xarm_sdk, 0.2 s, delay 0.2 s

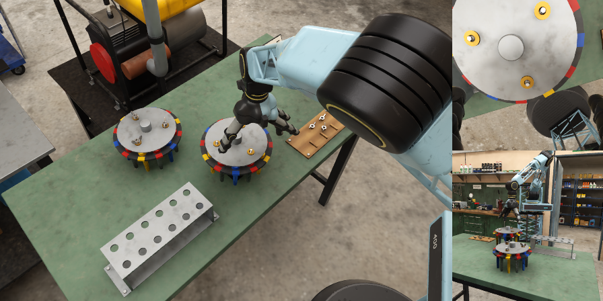R 652 -250 220, 0 0 -100, -75 -66 0, 152, tips 0 -91 176, 30 125 157, 0 90 178, -30 125 157. Base. Camera 499 382 1036, 21 -56 -80, -94 -35 0
arm.set_servo_cartesian([652.3, -250.0, 219.7, -179.8, 0.1, -48.9])
arm.set_gripper_position(850)
arm.move_thumb(0.0, -91.3, 176.4)
arm.move_index(30.3, 125.0, 156.7)
arm.move_middle(0.0, 89.7, 178.1)
arm.move_ring(-30.3, 124.8, 156.9)
base.move(0.0, 0.0, 0.0)

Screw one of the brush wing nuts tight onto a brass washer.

arm.set_servo_cartesian([627.2, -287.6, 220.3, -179.8, 0.1, -55.9])
arm.set_gripper_position(743)
arm.move_thumb(0.0, -78.8, 175.4)
arm.move_index(30.3, 125.0, 156.9)
arm.move_middle(0.0, 74.1, 177.6)
arm.move_ring(-30.3, 124.8, 157.2)
